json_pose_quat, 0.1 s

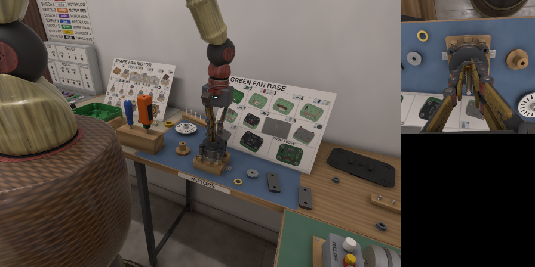R 382 -330 123, 0 1 -100, 11 99 1, 14. Base. Camera -242 -489 484, 83 28 -48, 33 -94 3
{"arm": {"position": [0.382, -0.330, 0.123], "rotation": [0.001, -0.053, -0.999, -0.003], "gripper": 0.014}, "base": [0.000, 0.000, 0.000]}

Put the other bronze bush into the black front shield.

{"arm": {"rotation": [0.001, -0.053, -0.999, -0.002], "gripper": 0.024}}
